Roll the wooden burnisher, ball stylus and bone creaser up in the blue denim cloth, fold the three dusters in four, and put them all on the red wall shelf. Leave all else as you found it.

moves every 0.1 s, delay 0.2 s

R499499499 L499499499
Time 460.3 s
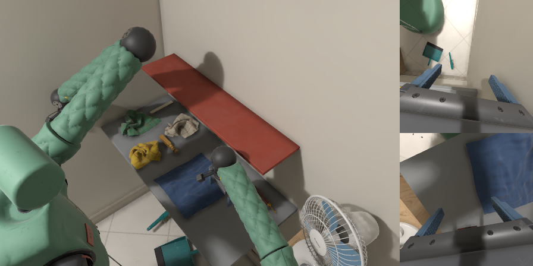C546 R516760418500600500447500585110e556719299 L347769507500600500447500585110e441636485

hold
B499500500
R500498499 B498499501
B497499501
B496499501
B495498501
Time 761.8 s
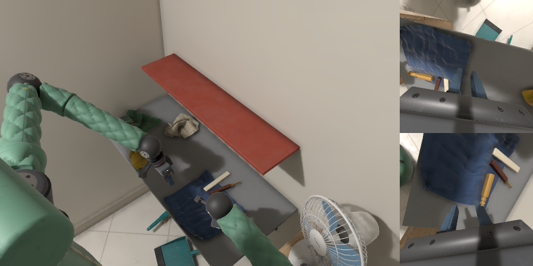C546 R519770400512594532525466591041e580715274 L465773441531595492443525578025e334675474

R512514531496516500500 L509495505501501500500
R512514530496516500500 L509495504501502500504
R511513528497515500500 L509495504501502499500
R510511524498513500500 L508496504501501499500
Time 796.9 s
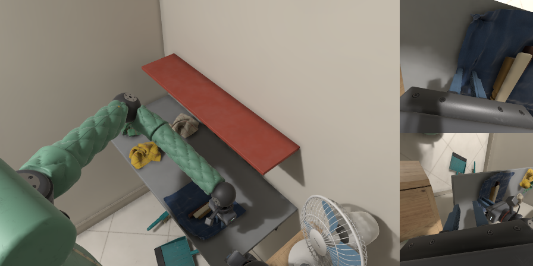C546 R525762354480583553428451549030e583693211 L518790402500600500437500578019e422699476

L499502500500500500496
hold
L498501500500500500497
hold
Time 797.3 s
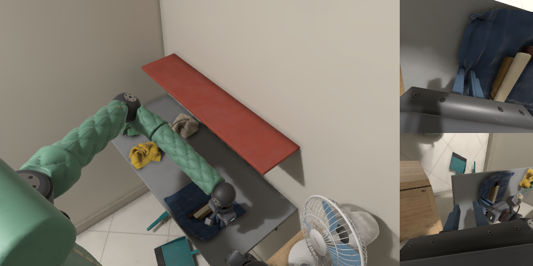C546 R525762354480583553428451549030e583693211 L518790402501600500437500578012e422699476

L498502500500500500497
hold
hold
L498501500
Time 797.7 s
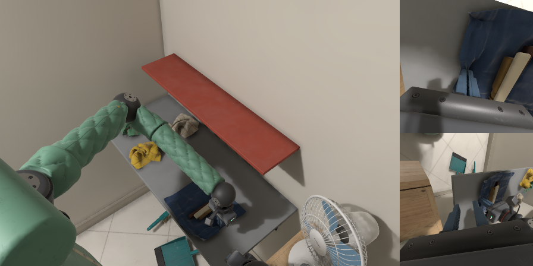C546 R525762354480583553428451549030e583693211 L518790402501600500437501578002e422699476

hold
hold
L498502500
hold
hold
hold
L498501500
hold
L498502500
hold
hold
hold
L498501500
hold
L498502500
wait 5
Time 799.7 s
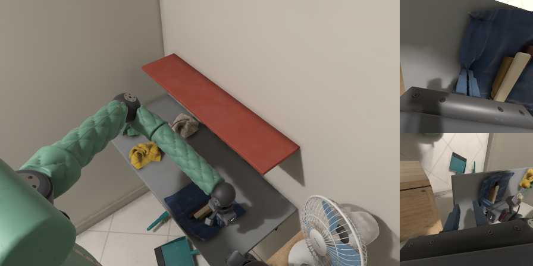C546 R525762354480583553428451549030e583693211 L518790402501600500437501578002e422699476

L498501500
hold
L498502500
hold
hold
hold
hold
hold
L498501500
hold
L498502500
hold
hold
hold
hold
hold
hold
L498501500
hold
L498502500
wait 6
L498501500
hold
L498502500
hold
hold
hold
R499499501500501501500 L498501500
R499500502499502502504 L498499501
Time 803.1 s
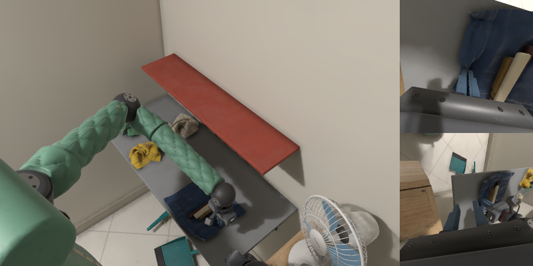C546 R525762354480583553428451549030e583693211 L518790402501600500437501578002e422699476

R499501504498505505500 L498496501498500499500
R500501506498508507507 L497492502497500498500
R500501507498510509500 L496489502496500498500
R500502508497511510504 L496487502496500497500
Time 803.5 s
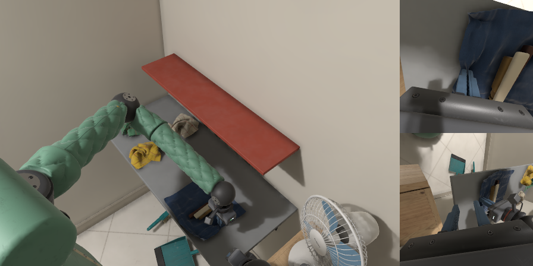C546 R525763355478583552433449554037e583694211 L518790403502600498437502578002e421699476

R500503508497512511500 L497487503496500497500
R500503509497512511503 L496488504496500497500
R500502508497511511500 L496489504496500497500
R501502509497511511504 L495489504496500496500
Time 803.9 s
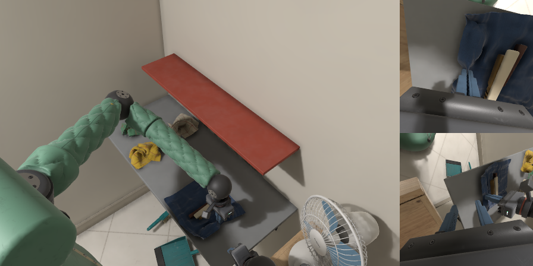C546 R526764358475581553451443565044e583697213 L516785404505600493438509578002e415698478

R502503508497511511500 L495489505495500496500
R501503508497512511503 L495490505495499497500
R501502509498512510500 L495491506496499497500
R500502509498512510504e501505508 L494492506496500497500
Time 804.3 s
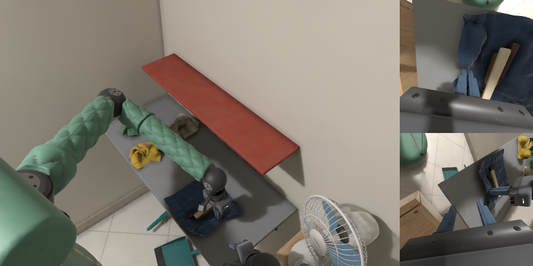C546 R527766362470579553472440575051e582700215 L515781406511598486438517577002e407696480

R501502508497511511500e501505507 L493492507496500496500
R502502509497511511503 L494492507496500496500
R501503509497512511500 L494493507496500497500
R500503509497512511504 L493494507496500497500
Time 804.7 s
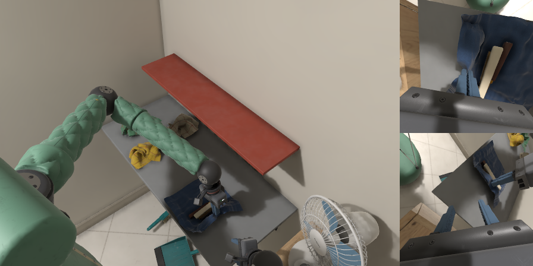C546 R527767366467577555494440580058e582703217 L512778409515597481439524575002e399695481

R500503509497511511500 L493495508496500497500e485496502
R499504512496511511504 L493496508496500496500
R497505514496510511500 L493496508496500496500
R496507515495510511504 L492497508495500497500
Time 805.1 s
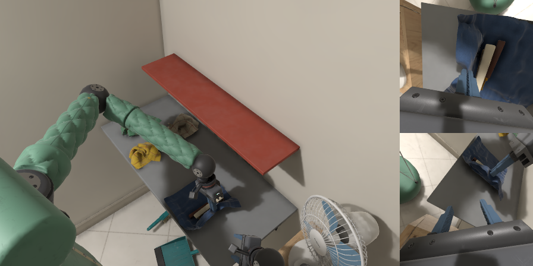C546 R528769370465574557518445582066e581707219 L510776412520595475440532574002e391694482

R496507515495510511500 L493498507494500496500
R496506515495510512504 L494499506494500495500
R496506515495510512500 L493500506494500495500
R496507515495510511504 L494500506494500495500
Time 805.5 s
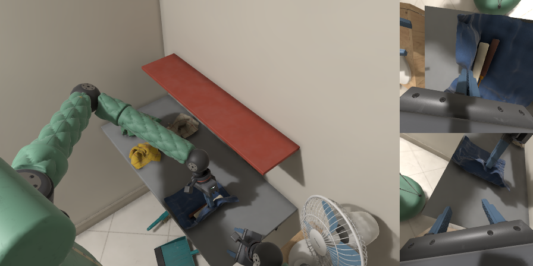C546 R527772377461572557538456582074e581711225 L507775416525591468442540571002e383693482

R496507515495510511500e499511519 L494500506493500495500
R496507515495510512504e499510518 L495500505493500494500
R497506515495510512500 L495501504493500494500
R497507516495510511504 L495503503493500494500
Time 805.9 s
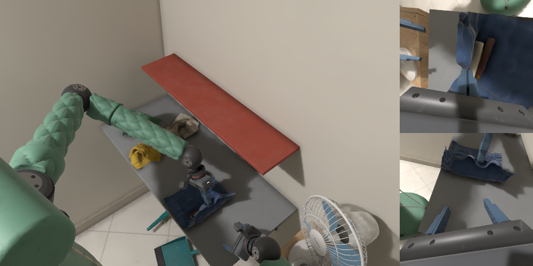C546 R525775384457570557555470578082e580716231 L505776419532586460446551567002e374693481

R496506515495510511500 L497503503493500495500
R496507515495510511504 L497504503493500495500
R495506516496509511500 L497503503493500494500
R495506516496508509500 L496504502493500494500
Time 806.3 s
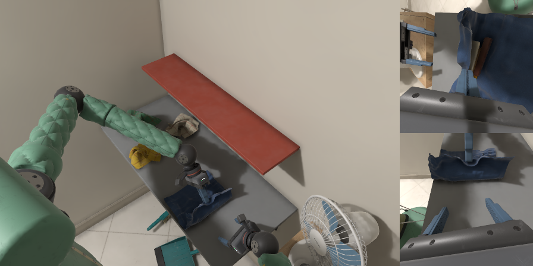C546 R523779391454567558570487570090e579720237 L503778421538579452450562561002e367695480

R491507517497506506500 L497504502493500494500
R488507518499503503500 L498503502493499494500
R485507519500501502500 L497504501493500495500e497507498
R486507518 L498503501494500495500e498510497
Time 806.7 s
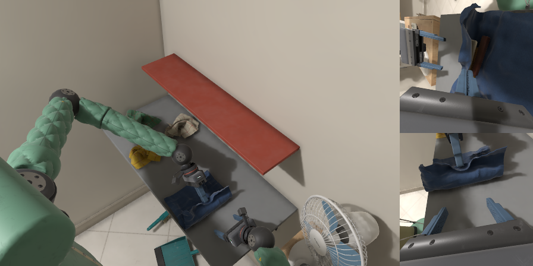C546 R521782398452565559577499563090e577725243 L502780422545570444456572554002e362697479

R486507518 L498503501494500495500
R487506515 L498503501494500495500
R491503510 L499501500496500497500
R495501505 L499500500498499498500
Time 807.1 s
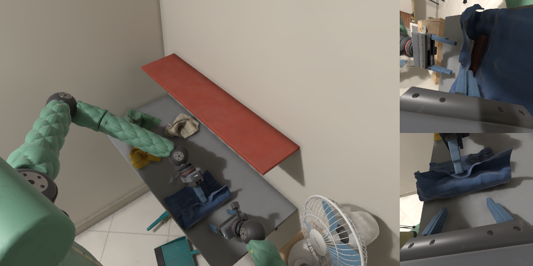C546 R515785406451564559578500563090e575730252 L501782423550561438461579547002e358700477

hold
R499499499
hold
hold
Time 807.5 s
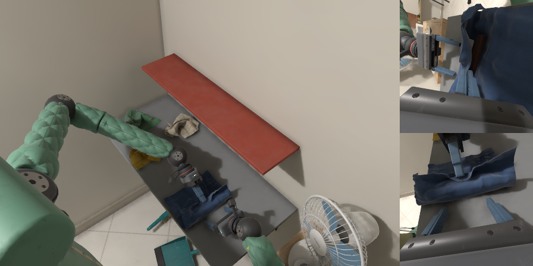C546 R513786409452564559578500563090e574731256 L501782424552558437463582544002e357702476

L500499499
hold
R500498498 L501499498
L501499497
hold
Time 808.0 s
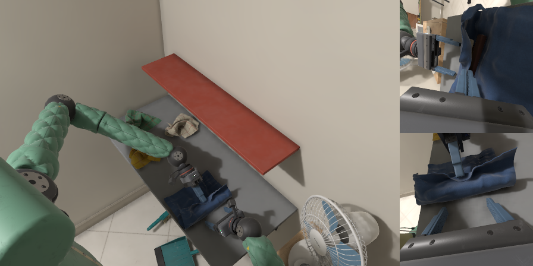C546 R513787409452564559578500563090e574731256 L501783424552558437463582545002e357702476

L500498498
hold
hold
hold
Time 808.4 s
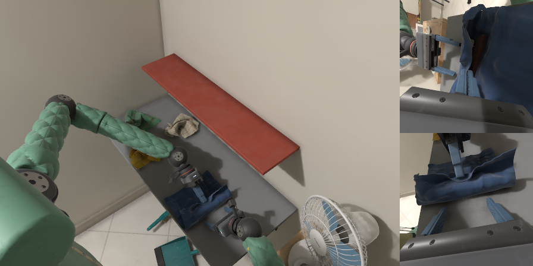C546 R513786408452564559578500563090e574731256 L501783423552558437463582545002e357703476

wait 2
R499498499
R498496500500500499504
R496493503499500499500
R495491505499501499505e502494514
R493490507499501498500e502494516
R493489508498500498500
